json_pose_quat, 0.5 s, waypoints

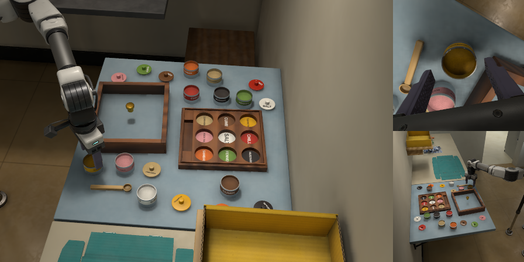R 735 -310 66, -1 0 -100, -50 87 0, 70. Base. Camera 916 -1084 1026, 9 65 -75, 99 -11 2
{"arm": {"position": [0.735, -0.310, 0.066], "rotation": [0.003, 0.257, -0.966, -0.002], "gripper": 0.070}, "base": [0.000, 0.000, 0.000]}

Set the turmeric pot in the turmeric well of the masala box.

{"arm": {"position": [0.735, -0.310, 0.034], "rotation": [0.004, 0.257, -0.967, 0.000]}}
